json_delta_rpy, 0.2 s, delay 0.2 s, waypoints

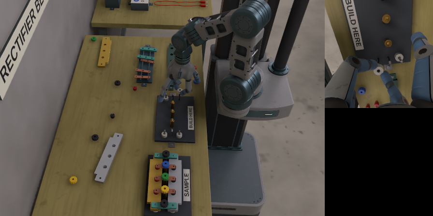R 82 -265 73, 0 -1 -100, -79 -62 1, 17, tips 0 -18 157, 98 0 156, 0 18 156, -97 0 156. Base. Camera 1127 -303 1122, -67 -2 -75, -4 100 1

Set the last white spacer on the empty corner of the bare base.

{"arm": {"position": {"x": 2.7, "y": 0.3, "z": -1.4}, "rotation": {"roll": 0.2, "pitch": -0.3, "yaw": -0.2}, "grip": 0.01, "thumb": {"thumb_x": 0.0, "thumb_y": 8.2, "thumb_z": -3.7}, "index": {"index_x": -0.5, "index_y": 0.0, "index_z": 0.2}, "middle": {"middle_x": 0.0, "middle_y": -13.7, "middle_z": -6.8}, "ring": {"ring_x": 0.1, "ring_y": 0.0, "ring_z": 0.1}}}
